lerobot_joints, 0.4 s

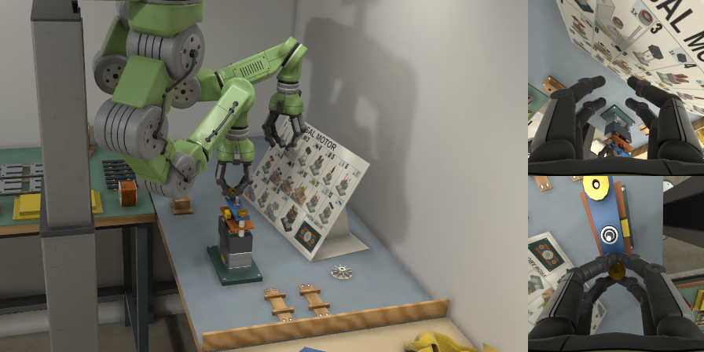R joints -47 -40 69 85 117 151 -5, 285 15 988, 0 -1 -100, -98 19 0, 0, tips 19 -4 146, 18 5 146, -18 6 146, -18 -5 146. L joints 0 -24 87 49 121 146 -102, 475 199 1040, 0 0 -100, 73 -68 0, 30, tips 19 23 147, 18 -23 147, -18 -23 147, -18 23 147. Torso joints 824. Base. Camera -103 -1388 1703, 29 86 -42, 96 -29 7
{"right_j1.pos": -46.6, "right_j2.pos": -40.4, "right_j3.pos": 68.8, "right_j4.pos": 85.0, "right_j5.pos": 117.2, "right_j6.pos": 150.8, "right_j7.pos": -5.2, "right_grip.pos": 0, "right_thumb_x.pos": 18.7, "right_thumb_y.pos": -4.3, "right_thumb_z.pos": 146.1, "right_index_x.pos": 18.4, "right_index_y.pos": 5.1, "right_index_z.pos": 146.2, "right_middle_x.pos": -18.4, "right_middle_y.pos": 5.6, "right_middle_z.pos": 146.0, "right_ring_x.pos": -18.4, "right_ring_y.pos": -4.9, "right_ring_z.pos": 146.1, "left_j1.pos": 0.4, "left_j2.pos": -24.3, "left_j3.pos": 87.0, "left_j4.pos": 49.3, "left_j5.pos": 121.5, "left_j6.pos": 146.1, "left_j7.pos": -102.1, "left_grip.pos": 24, "left_thumb_x.pos": 18.7, "left_thumb_y.pos": 23.2, "left_thumb_z.pos": 146.8, "left_index_x.pos": 18.4, "left_index_y.pos": -23.0, "left_index_z.pos": 146.6, "left_middle_x.pos": -18.4, "left_middle_y.pos": -22.9, "left_middle_z.pos": 146.5, "left_ring_x.pos": -18.4, "left_ring_y.pos": 23.1, "left_ring_z.pos": 146.6, "t1.pos": 823.9, "forward.pos": 0.0, "left.pos": 0.0, "turn_left.pos": 0.0}

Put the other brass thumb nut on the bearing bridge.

{"right_j1.pos": -46.3, "right_j2.pos": -40.0, "right_j3.pos": 68.9, "right_j4.pos": 84.6, "right_j5.pos": 117.4, "right_j6.pos": 151.1, "right_j7.pos": 49.5, "right_grip.pos": 0, "right_thumb_x.pos": 18.6, "right_thumb_y.pos": 8.1, "right_thumb_z.pos": 139.9, "right_index_x.pos": 18.4, "right_index_y.pos": -14.6, "right_index_z.pos": 135.9, "right_middle_x.pos": -18.4, "right_middle_y.pos": -12.8, "right_middle_z.pos": 136.5, "right_ring_x.pos": -18.4, "right_ring_y.pos": 13.2, "right_ring_z.pos": 136.6, "left_j1.pos": 0.5, "left_j2.pos": -23.8, "left_j3.pos": 86.3, "left_j4.pos": 49.6, "left_j5.pos": 121.1, "left_j6.pos": 146.5, "left_j7.pos": -102.5, "left_grip.pos": 24, "left_thumb_x.pos": 18.7, "left_thumb_y.pos": 23.2, "left_thumb_z.pos": 146.9, "left_index_x.pos": 18.4, "left_index_y.pos": -22.6, "left_index_z.pos": 146.5, "left_middle_x.pos": -18.4, "left_middle_y.pos": -23.3, "left_middle_z.pos": 146.4, "left_ring_x.pos": -18.4, "left_ring_y.pos": 23.2, "left_ring_z.pos": 146.5, "t1.pos": 823.9, "forward.pos": -0.1, "left.pos": 0.1, "turn_left.pos": 0.0}
